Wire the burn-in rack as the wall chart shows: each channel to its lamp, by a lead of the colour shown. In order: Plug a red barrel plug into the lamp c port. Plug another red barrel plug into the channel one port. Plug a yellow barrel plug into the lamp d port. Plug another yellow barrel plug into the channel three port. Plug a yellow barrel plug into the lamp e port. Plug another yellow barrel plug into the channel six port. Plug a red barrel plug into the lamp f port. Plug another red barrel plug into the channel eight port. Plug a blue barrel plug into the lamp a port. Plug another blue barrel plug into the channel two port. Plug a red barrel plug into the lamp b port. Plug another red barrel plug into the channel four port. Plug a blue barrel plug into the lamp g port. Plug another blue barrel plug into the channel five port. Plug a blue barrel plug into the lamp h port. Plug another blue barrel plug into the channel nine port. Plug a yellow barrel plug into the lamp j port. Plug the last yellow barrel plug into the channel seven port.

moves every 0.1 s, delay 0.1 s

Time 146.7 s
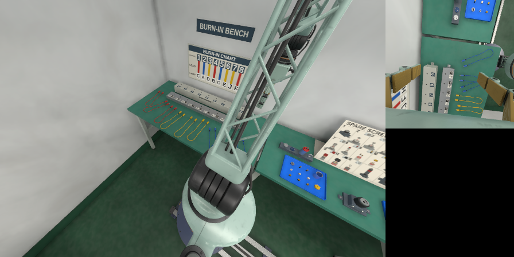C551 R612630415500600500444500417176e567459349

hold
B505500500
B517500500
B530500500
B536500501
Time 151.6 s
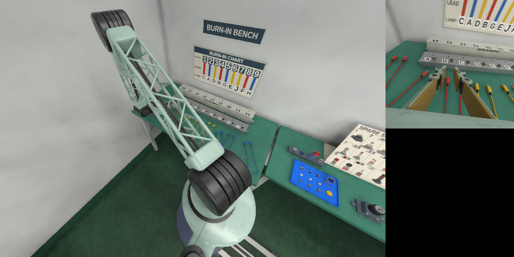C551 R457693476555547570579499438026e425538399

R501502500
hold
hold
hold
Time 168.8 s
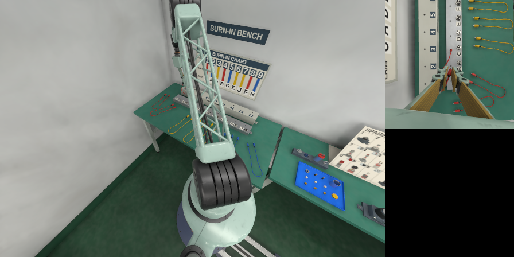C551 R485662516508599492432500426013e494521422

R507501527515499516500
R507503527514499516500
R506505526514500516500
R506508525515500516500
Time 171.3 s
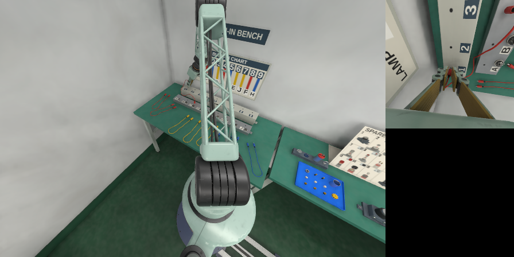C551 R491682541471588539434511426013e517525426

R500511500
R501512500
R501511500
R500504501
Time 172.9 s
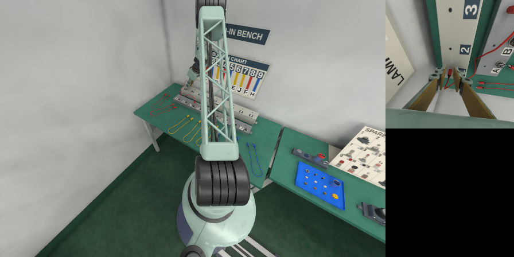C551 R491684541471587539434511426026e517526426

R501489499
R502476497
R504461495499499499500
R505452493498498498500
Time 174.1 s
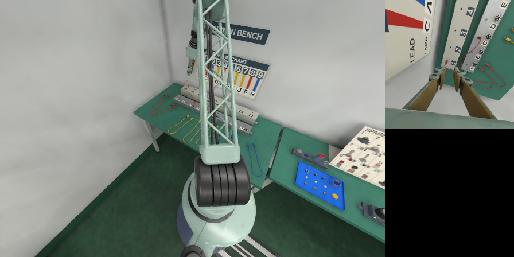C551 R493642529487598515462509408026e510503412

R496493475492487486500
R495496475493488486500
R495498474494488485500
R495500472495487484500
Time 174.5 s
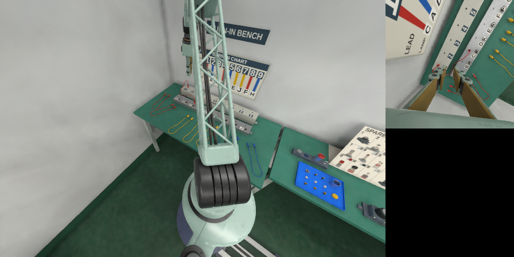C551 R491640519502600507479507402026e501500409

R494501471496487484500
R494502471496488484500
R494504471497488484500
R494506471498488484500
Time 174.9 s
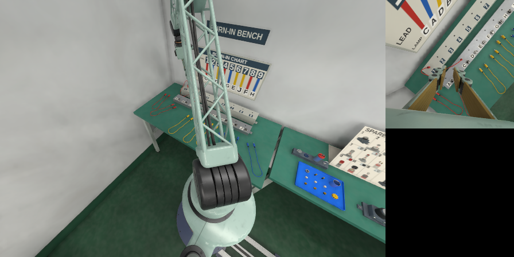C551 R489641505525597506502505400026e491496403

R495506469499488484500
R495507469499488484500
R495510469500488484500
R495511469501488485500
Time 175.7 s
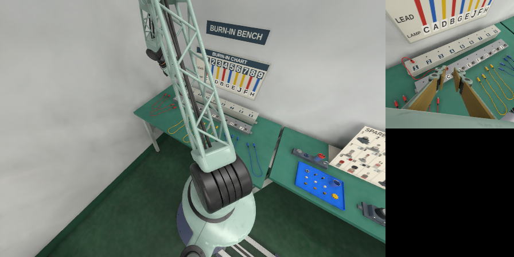C551 R486649481555579525538503407026e468490391

R498521470505488485500
R498522471506488486500
R498526471506489487500
R499531470507489488500
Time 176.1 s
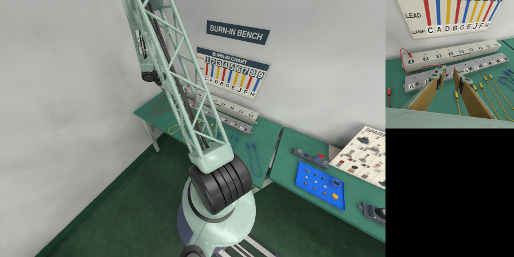C551 R485659466564562545557501418026e453497390

R500538470507489489500
R500543471507490490500
R500548478505494493500
R501550485503497495500
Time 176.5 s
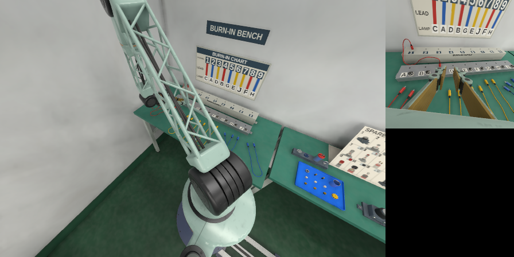C551 R485677455564548560568501427026e437519396

R501542492
R500532497
R500520499
R500512500
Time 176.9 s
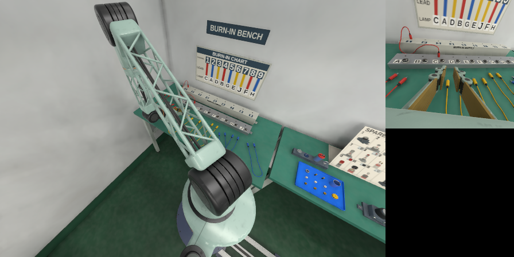C551 R485691453565545561569500427026e430535401

R500505500
hold
hold
hold
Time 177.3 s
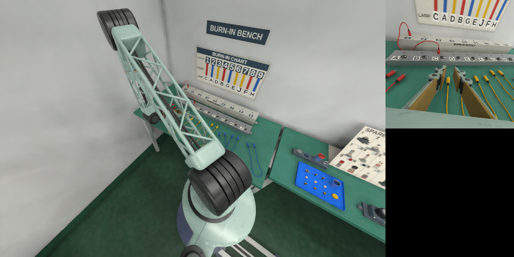C551 R485693453564546561569500427026e430536402

R501508499500498500500
R501516499500497500500
R501520499500497500500
R500518500
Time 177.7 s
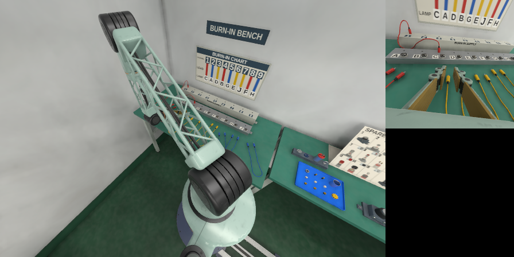C551 R485699452563546563571500430026e429542404

R500515500500499500500
R500512500
R500507500
R499504500
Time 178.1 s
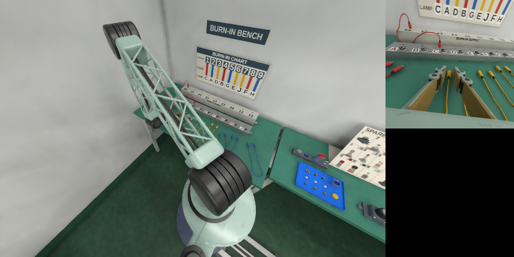C551 R485704452562546563571500430026e428547405

hold
hold
hold
R501500500500500500474
hold
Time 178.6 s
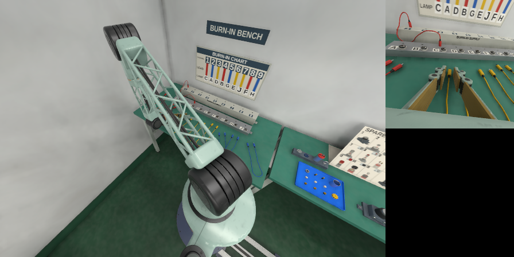C551 R485704452562546563572500430026e428548405

hold
hold
hold
hold
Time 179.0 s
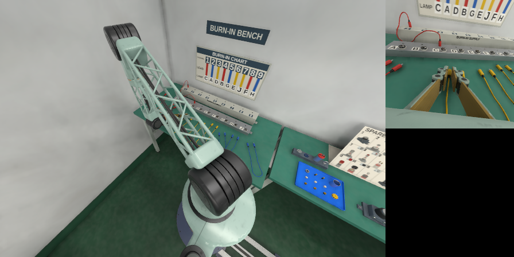C551 R485704452562546563572500430012e428548406

R500494501
R501483501
R503473503497502503500
R506467506494504506500
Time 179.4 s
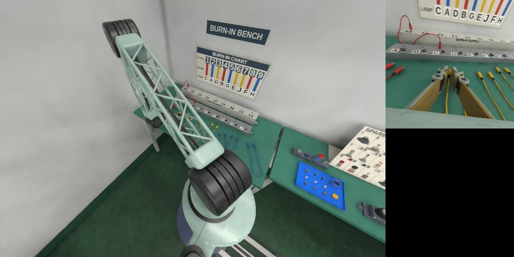C551 R486696453562549562571500429012e431540404

R509466509492506508500
R510469511490507511500
R511475512489508513500
R512479512488509514500
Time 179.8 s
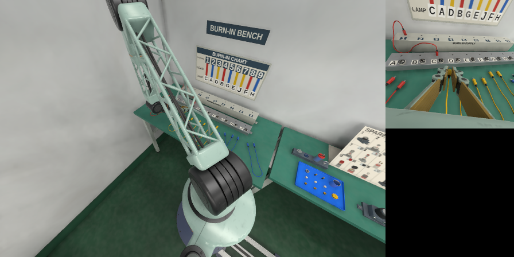C551 R490685457559564549564500423012e448514401

R511481512489508514500
R512484513489508515500
R513486513490508516500
R514488513491508516500
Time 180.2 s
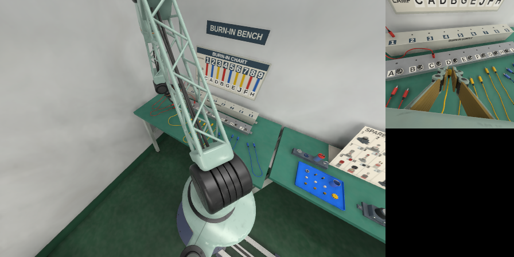C551 R495678462550581531554499416012e469498399

R515489513491507515500
R515491513492507515500
R514493512493507514500
R514495510494506514500
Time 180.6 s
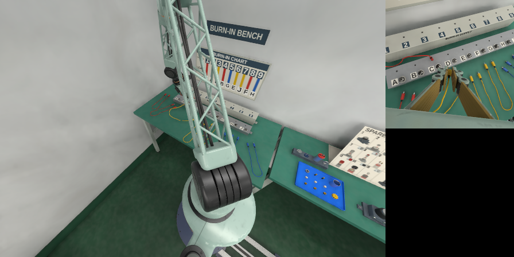C551 R501674468534593516544499410012e487492399

R514497510494506513500
R515498510495507514500
R515499510495507515500
R516500510495507515500
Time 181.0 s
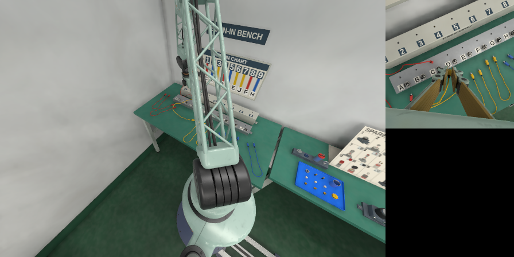C551 R507672472517598506535500406012e502491402

R516501510495507516500
R517503509495508518500
R518505509495508519500
R517507509496508519500
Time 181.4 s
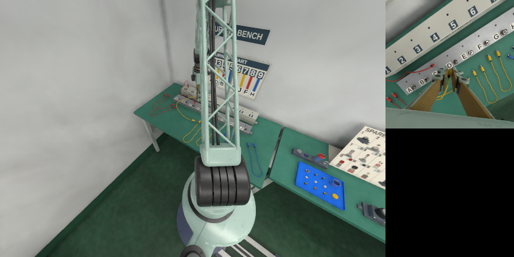C551 R515673477491600497523499403012e519495406

R516509508497508519500
R517511507498508519500
R517515507498508519500
R516519508498508518500
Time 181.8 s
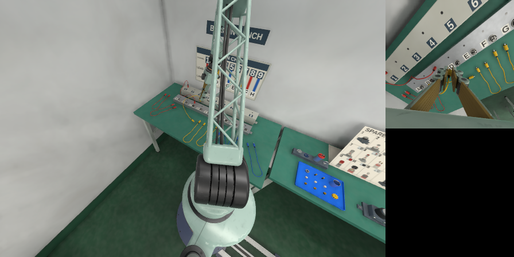C551 R523678481466594495512499401012e537504412

R514524506499507515500
R511525504500505511500
R506523502
R503518500
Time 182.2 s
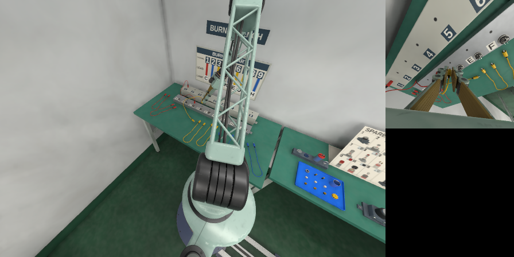C551 R527686483454589497506500400012e550516417

R500512499
R500506500
R499503500
hold
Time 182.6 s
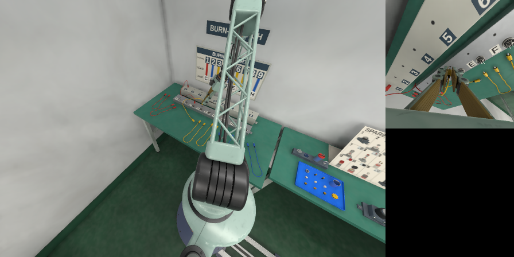C551 R527690483455589498506500400012e550518419

hold
R500500499
hold
hold
R500503500501500502500
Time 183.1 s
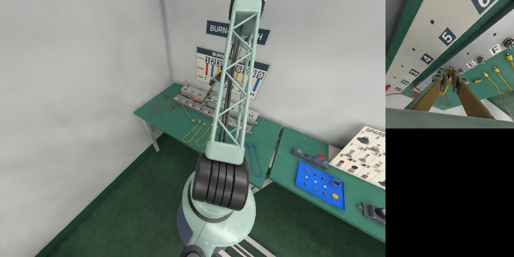C551 R527690483454589498506500400012e550518419

R500505499502500504500
R501506499501500504500
R501506500
R500506501
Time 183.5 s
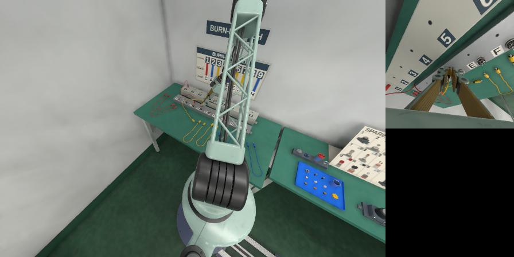C551 R527692482451587499506502400012e553521420

R500507500
R500508499
R500511499
R500511499
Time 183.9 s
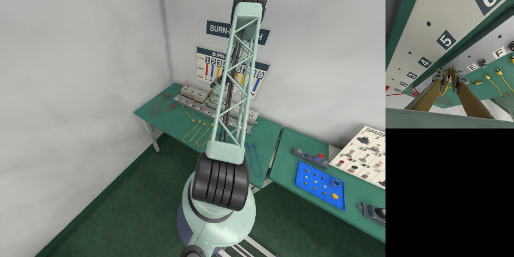C551 R527695483450587499506502400012e553523421

R500511499
R500504499500500499500
R500500499
R500499499
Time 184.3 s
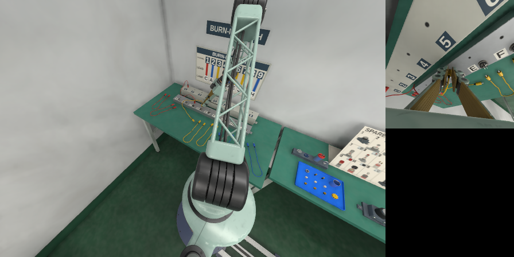C551 R527695482450587499506502400012e554523421

hold
hold
R500499500500500500514
hold
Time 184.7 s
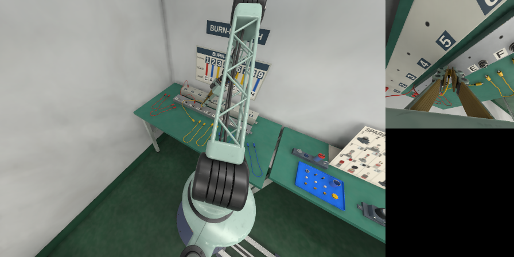C551 R527695482451587499506503400012e553523421

hold
R501500500
R501499500
R502490499
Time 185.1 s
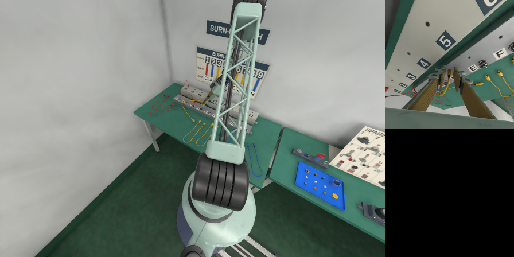C551 R527695482451587499506502400026e553522420

R503477497
R505462495500501498500
R505452494500502496500
R502453493499505491500
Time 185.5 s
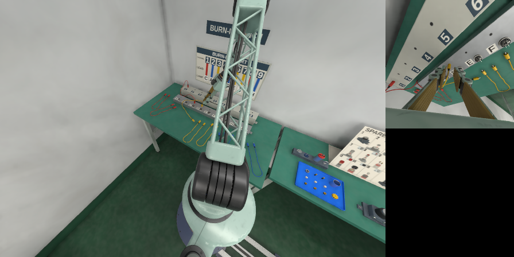C551 R529680481453588501504503400026e552509413

R499461493498508486500
R495470493498509483500
R493475493497509483500
R491481491497509483500
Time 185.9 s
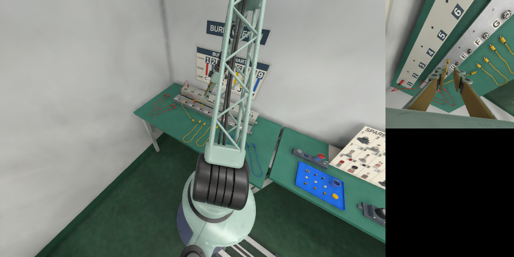C551 R528666477473596505490502401026e539491402

R490487490496509483500
R488493488496509484500
R487498488496508484500
R485502487495508484500
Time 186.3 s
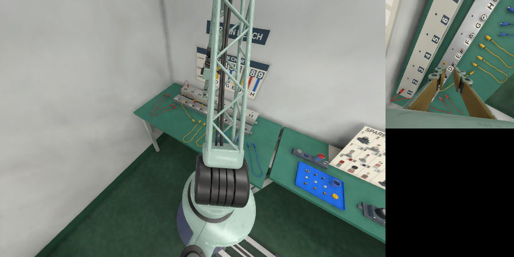C551 R522662471498600502476501403026e524485397

R484504488495509484500
R485505488494510483500
R485505487493510483500
R484506488493509483500
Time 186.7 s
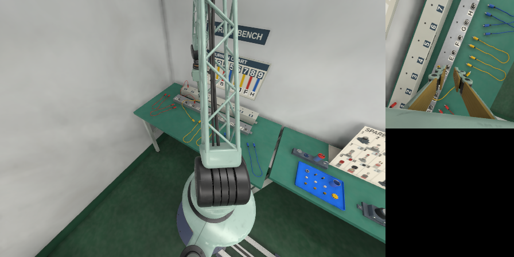C551 R517664467517598494463501407026e509487399

R485507488492509483500
R485507488492510483500
R486508488491510484500
R486508488490510485500
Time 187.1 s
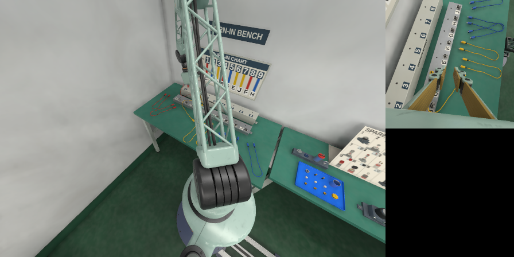C551 R510666461539589477449500414026e494498406

R487509488490510485500
R487510488489510485500
R488510488489510485500
R488511489489510486500
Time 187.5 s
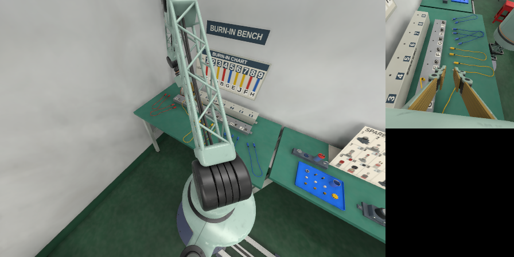C551 R505670456551575458436500423026e483514415

R489512489488510487500
R489514488487510487500
R489518486487510488500
R489527484487510489500
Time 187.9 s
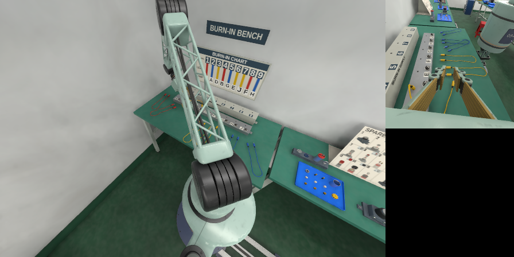C551 R501675451554560441427500432026e477536425

R491537485488509490500
R494539490491506493500
R497533494
R500523498
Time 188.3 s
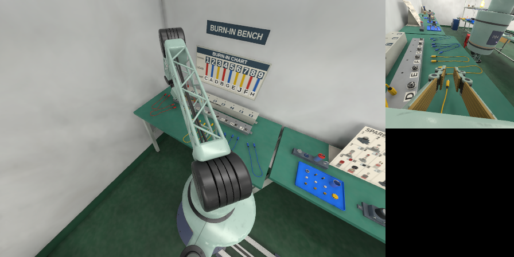C551 R498689447554546430421500439026e474560432

R500515499500500500500
R500507500
R500502500
hold
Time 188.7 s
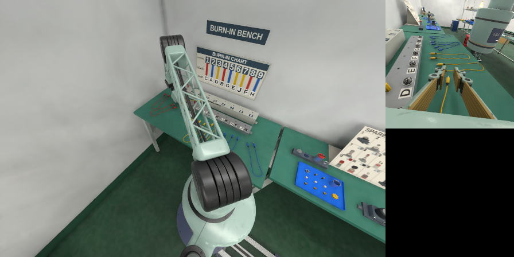C551 R498693447554546430421500439026e474564433

hold
R500508500
R500516500
R500520501500501500500
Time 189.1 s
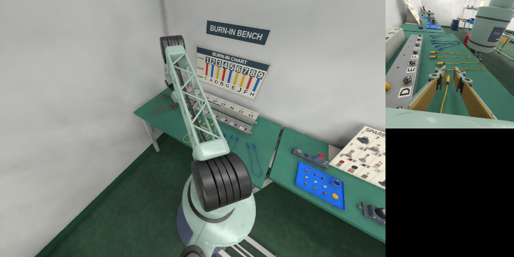C551 R498698447554546430421500439026e474567434

R500519500
R501515500
R500511500
R500507500
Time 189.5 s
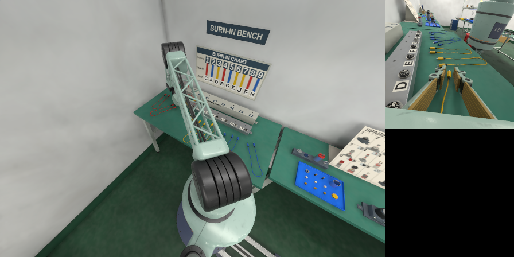C551 R498704447553546429420500440026e474573435

R500505500
hold
hold
hold
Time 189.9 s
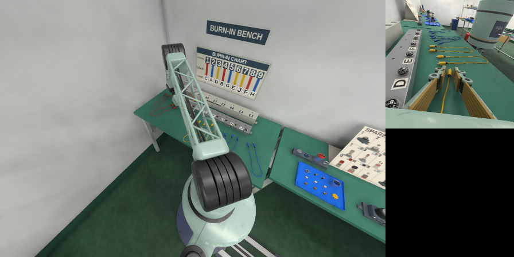C551 R498705447554546429420500440026e474574435

R500500500500500500474
hold
hold
hold
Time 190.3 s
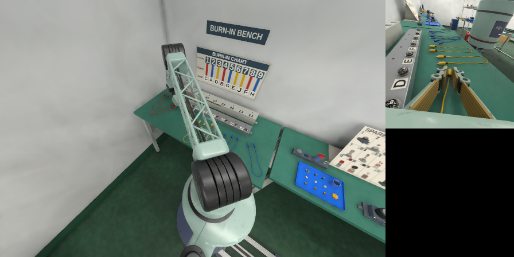C551 R498705447554546429420500440013e474574435

hold
hold
R500498500
R500489501
R500477503501500501500
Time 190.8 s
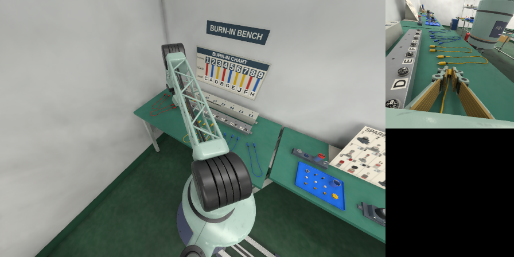C551 R498704447554546429420500440012e474572435

R502464509503499502500
R504456515506499504500
R506456520509499507500
R508460523511499510500
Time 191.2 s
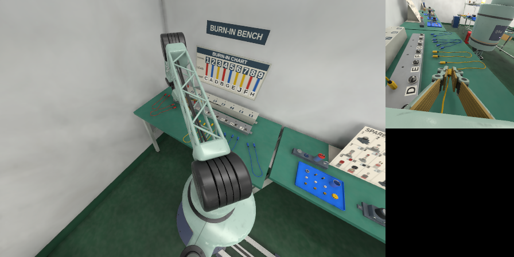C551 R499688452552553434421500438012e477552431

R508466525513498511500
R509472524514498511500
R509477524515498512500
R509480525515498512500
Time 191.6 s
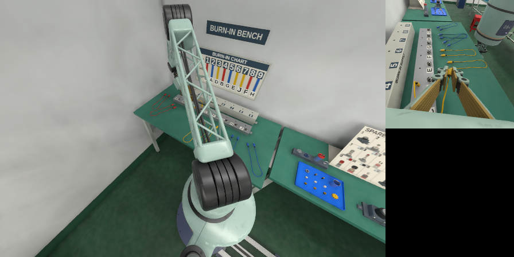C551 R503674462544572447423500436012e486528424

R510481526515498512500
R510483527515498512500
R511485528514498513500
R511488529514497513500
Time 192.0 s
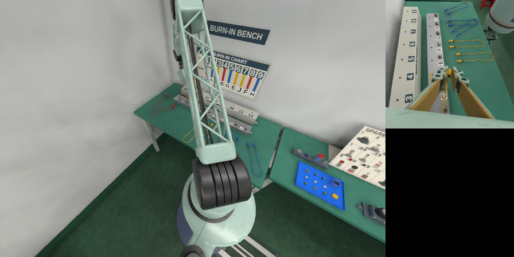C551 R507667474531588465425500434012e497511416

R512490529515497513500
R512492528515498513500
R512494528515498513500
R512497528514498514500
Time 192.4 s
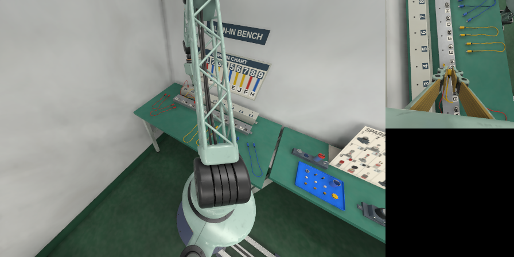C551 R512663486515598484428500431012e509501411

R512499527514498514500
R513502527514498514500
R512504526514498514500
R512505525514498514500
